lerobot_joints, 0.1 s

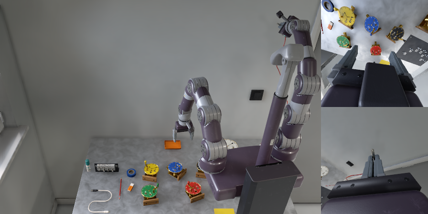R joints 13 -5 -10 75 1 51 118, 457 -282 1002, 91 -19 -36, 20 -55 81, 7. L joints 5 33 22 101 0 24 -5, 437 220 336, 0 0 -100, 0 -100 0, 94. Torso joints 975. Base. Camera -977 668 1645, 79 -17 -59, -21 -98 1
{"right_j1.pos": 13.1, "right_j2.pos": -4.6, "right_j3.pos": -10.0, "right_j4.pos": 74.8, "right_j5.pos": 1.4, "right_j6.pos": 50.8, "right_j7.pos": 118.3, "right_grip.pos": 7, "left_j1.pos": 5.2, "left_j2.pos": 33.2, "left_j3.pos": 22.3, "left_j4.pos": 100.7, "left_j5.pos": 0.0, "left_j6.pos": 23.9, "left_j7.pos": -5.2, "left_grip.pos": 100, "t1.pos": 975.3, "forward.pos": 0.0, "left.pos": 0.0, "turn_left.pos": 0.0}

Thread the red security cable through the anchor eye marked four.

{"right_j1.pos": 12.3, "right_j2.pos": -4.6, "right_j3.pos": -10.0, "right_j4.pos": 74.8, "right_j5.pos": 0.3, "right_j6.pos": 50.8, "right_j7.pos": 119.1, "right_grip.pos": 0, "left_j1.pos": 5.4, "left_j2.pos": 33.3, "left_j3.pos": 22.3, "left_j4.pos": 100.5, "left_j5.pos": 0.3, "left_j6.pos": 24.0, "left_j7.pos": -5.7, "left_grip.pos": 100, "t1.pos": 975.4, "forward.pos": -3.6, "left.pos": -10.5, "turn_left.pos": -0.6}
